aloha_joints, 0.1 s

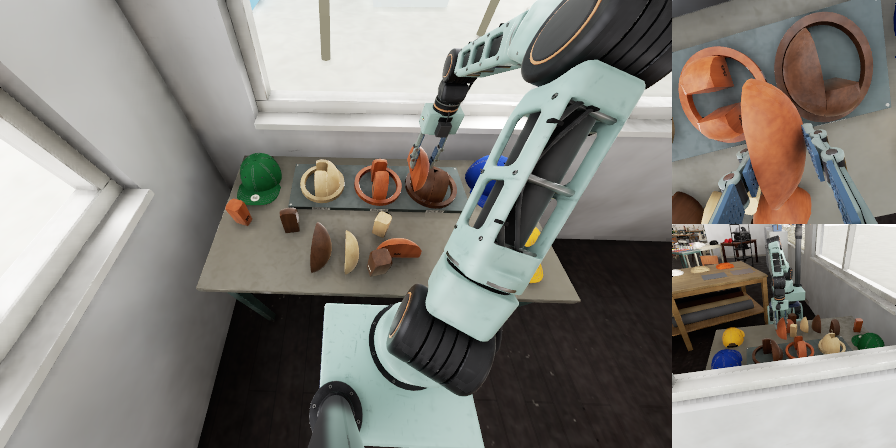R joints 28 40 22 84 -16 60 -3, 574 -131 209, -1 0 -100, 1 -100 0, 47. Torso joints 409. Base. Camera -11 137 731, 53 2 -85, 4 -100 0
[0.491, 0.696, 0.387, 1.469, -0.287, 1.046, -0.049, 0.34, 0.409, 0.000, 0.000, 0.000]

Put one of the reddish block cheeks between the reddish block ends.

[0.390, 0.794, 0.373, 1.355, -0.302, 1.052, 0.019, 0.24, 0.409, 0.000, 0.000, 0.000]
